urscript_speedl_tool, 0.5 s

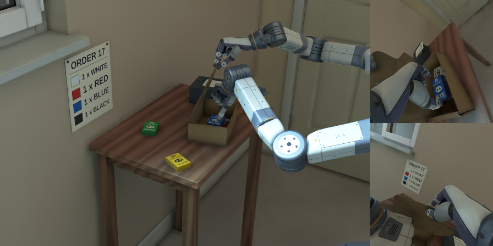R 126 678 1672, -54 82 -19, -83 -48 27, 0, tips 16 40 124, 17 52 126, 6 45 62, -10 43 55, -22 41 51. L 141 832 1612, -34 94 6, -14 2 -99, 48, tips 15 -4 125, 15 -89 126, 6 -44 74, -10 -40 65, -22 -39 59. Base. Camera 927, 1 48 88, 100 -2 0

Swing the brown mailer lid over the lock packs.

speedl(in_tool([0.000, 0.000, 0.000, 0.00, 0.00, 0.00]), a=5) # right
rq_move(254) # right
set_thumb([0.000, 0.000, 0.000]) # right
set_index([0.000, 0.000, 0.000]) # right
set_middle([0.000, 0.000, 0.000]) # right
set_ring([0.000, 0.000, 0.000]) # right
set_little([0.000, 0.000, 0.000]) # right
speedl(in_tool([0.025, 0.013, -0.012, 0.01, 0.27, -0.61]), a=5) # left
rq_move(203) # left
set_thumb([0.000, -0.025, 0.000]) # left
set_index([0.000, 0.034, 0.000]) # left
set_middle([0.000, 0.000, 0.000]) # left
set_ring([0.000, 0.000, 0.000]) # left
set_little([0.000, 0.000, 0.000]) # left
set_base([0.000, 0.000, 0.000])
